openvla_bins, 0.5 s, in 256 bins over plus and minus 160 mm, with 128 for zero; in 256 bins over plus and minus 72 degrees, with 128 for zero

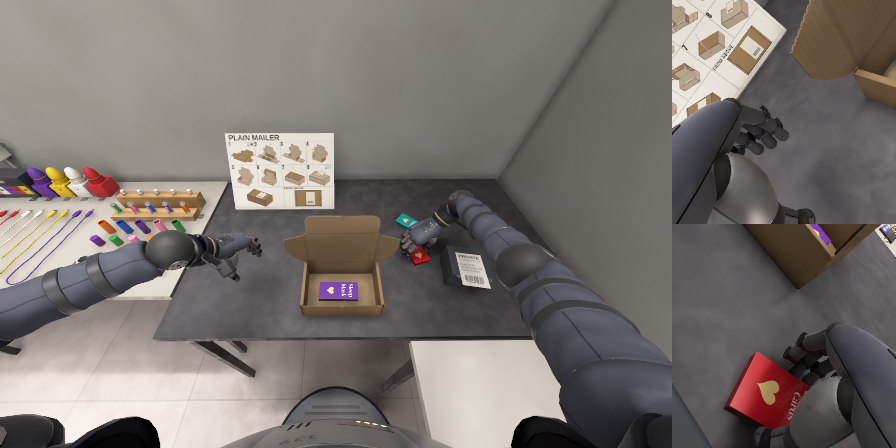R 285 100 791, 0 67 74, -95 23 -21, 56, tips 15 9 125, 21 80 126, 4 81 125, -13 80 122, -27 80 109. L -244 111 613, 0 67 74, -41 68 -61, 70, tips 15 -4 124, 21 -89 126, 4 -89 125, -12 -90 122, -28 -92 108. Base. Head 0 48. Camera 673, 0 -67 -74

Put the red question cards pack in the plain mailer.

129 103 100 128 128 128 102 128 143 126 128 120 127 128 123 127 128 128 127 128 125 128 128 128 128 128 128 128 185 128 128 128 128 128 128 128 128 128 128 128 128 128 128 128 128 128 128 128 128
